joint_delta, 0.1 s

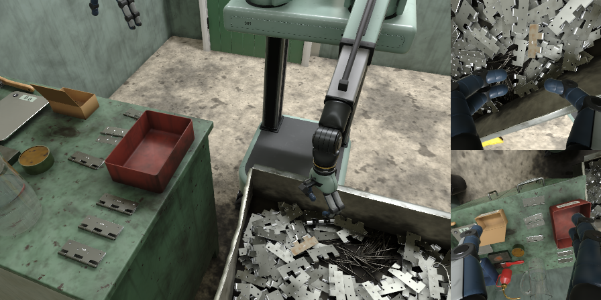R joints 35 111 134 0 -109 -114, 478 -474 681, 3 -2 -100, 21 98 -1, 126, tips 0 -75 146, 12 74 147, -12 74 147. L joints -5 60 133 -8 -54 59, 557 152 210, 12 10 -99, -64 -75 -15, 49, tips 0 33 131, 12 -32 132, -12 -32 132. Torso joints 620. Camera 1199 132 1054, -65 -28 -71, -35 93 -4

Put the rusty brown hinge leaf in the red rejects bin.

R500495498500505500500 L500496503499504501501t500500500i500500500m500500500 T478
